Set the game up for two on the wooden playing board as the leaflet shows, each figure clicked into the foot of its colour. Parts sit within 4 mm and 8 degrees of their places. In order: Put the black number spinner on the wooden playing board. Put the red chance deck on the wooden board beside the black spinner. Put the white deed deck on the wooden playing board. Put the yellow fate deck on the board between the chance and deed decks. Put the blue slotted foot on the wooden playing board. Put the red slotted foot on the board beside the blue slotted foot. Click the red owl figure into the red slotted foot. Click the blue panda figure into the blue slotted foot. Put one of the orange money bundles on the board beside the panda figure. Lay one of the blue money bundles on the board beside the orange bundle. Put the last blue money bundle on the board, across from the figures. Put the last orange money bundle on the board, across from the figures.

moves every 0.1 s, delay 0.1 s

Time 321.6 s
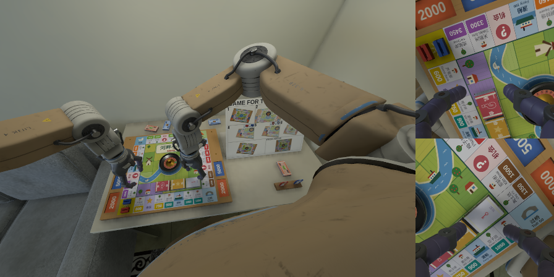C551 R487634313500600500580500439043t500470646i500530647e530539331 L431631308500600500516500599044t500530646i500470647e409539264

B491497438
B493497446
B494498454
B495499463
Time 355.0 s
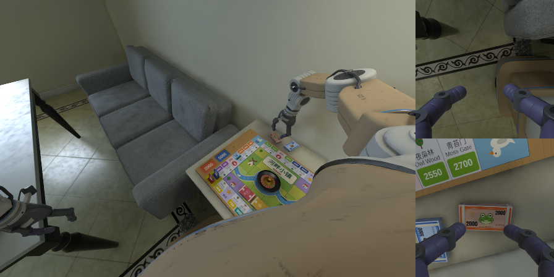C551 R601647378500600501464499593044t500469646i500530647e594551329 L380633268500600500587500549043t500530646i500470647e370535223

Rt500489501i500511500
R500498498t500479501i500521500
Rt500481500
hold
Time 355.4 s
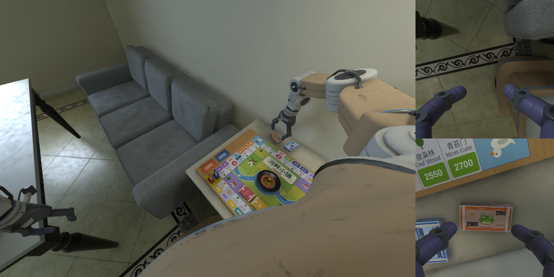C551 R601647378500600501464499593079t500451647i500547647e594551329 L380633268500600500587500549043t500530646i500470647e370535223

hold
hold
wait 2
R499508499
R499518499
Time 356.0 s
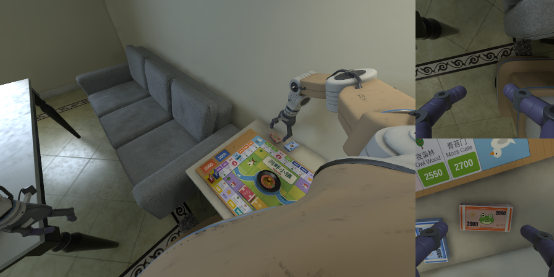C551 R601647378500600501464499593086t500448646i500551647e593552329 L380633268500600500587500549043t500530646i500470647e370535223

R499520499e482517504
R499514499e486513502
R499506499e491507501
hold
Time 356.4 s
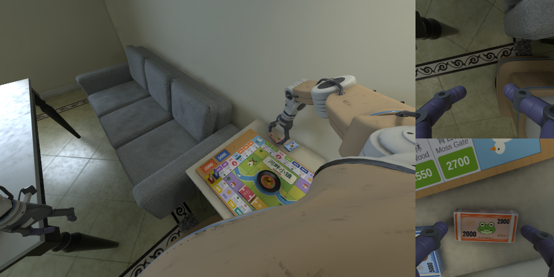C551 R601655378500600500464500593086t500448646i500551647e588557330 L380633268500600500587500549043t500530646i500470647e370535223

hold
hold
Rt500508500i500495500
hold
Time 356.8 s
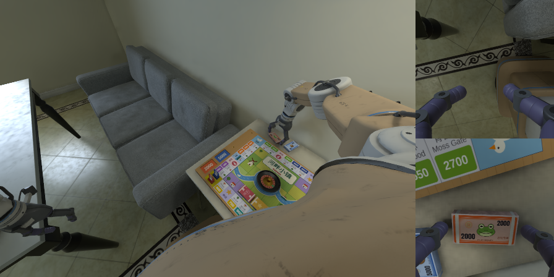C551 R601655378500600501464499593084t500450646i500550647e588557330 L380634268500600500587500549043t500530646i500470647e370535223

Rt500505500i500495500
Ri500495500
Ri500495500
Rt500498500i500498500
Rt500503500i500492500
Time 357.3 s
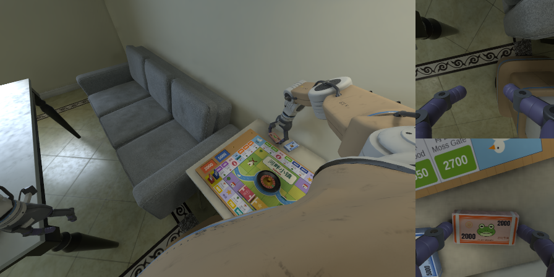C551 R601655378500600501464499593075t500454646i500545647e588557330 L380634268500600500587500549043t500530646i500470647e370535223

Rt500509500i500486499
R499497497t500511499i500485498
R499490498t500513499i500483498
R500480498t500514499i500483498
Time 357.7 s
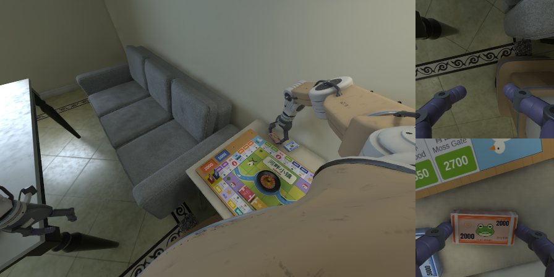C551 R601654378500600501464499593072t500455646i500543647e589556330 L380634268500600500587500549043t500530646i500470647e370535223

R500470497t500513499i500482498
R498463496500497500500
R492462494500481500500
R485465491499464500500
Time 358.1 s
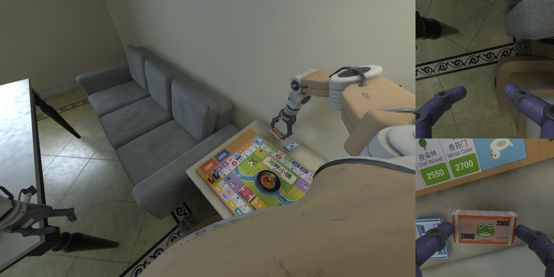C551 R600641378500600501455499589072t500455646i500543647e598546328 L380633268500600500587500549043t500530646i500470647e370535223

R476473487499455500500
R470483484499454500500
R466491482500453500500
R466496482500453500500
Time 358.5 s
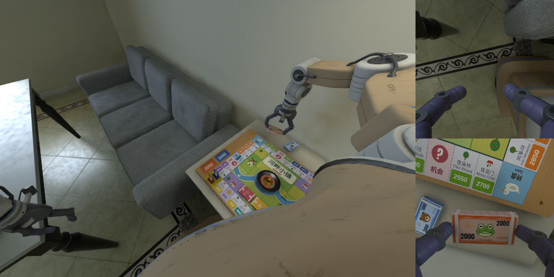C551 R589634372500600501410500544072t500455646i500543647e603540325 L380634268500600500587500549043t500530646i500470647e370535223

R464498482500453500500e496493503
R465498482499454500500
R465498481499453501500
R466498481499454501500
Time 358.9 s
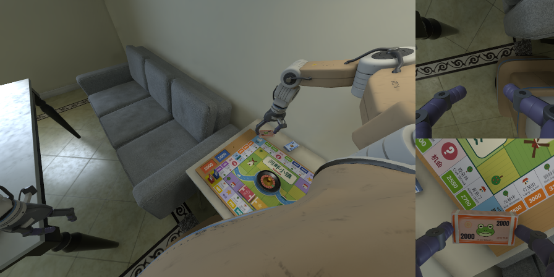C551 R574633365500600500403500477072t500455646i500543647e602538326 L380633268500600500587500549043t500530646i500470647e370535223

R466498482500454501500
R465498483500454500500
R465499482500453500500e481494511
R465498482500454500500
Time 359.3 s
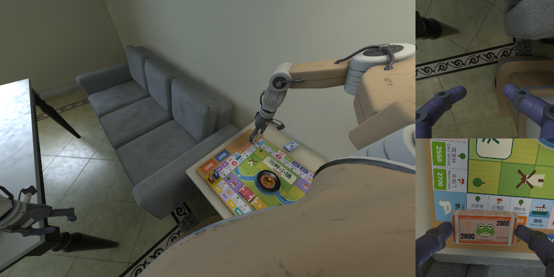C551 R560634359500600500438500422072t500455646i500543647e596537329 L380633268500600500587500549043t500530646i500470647e370535223

R465498482500453500500
R465498482499454500500
R465499481499453501500
R465499482499453501500
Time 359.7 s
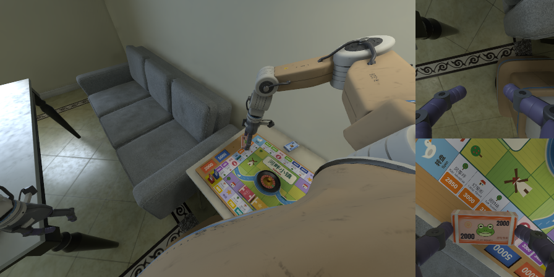C551 R545634352500600499500499400072t500455646i500543647e587535333 L380634268500600500587500549043t500530646i500470647e370535223

R466498482500454501500e471494509
R466498482500453500500
R466498483500454500500
R466499482500454500500
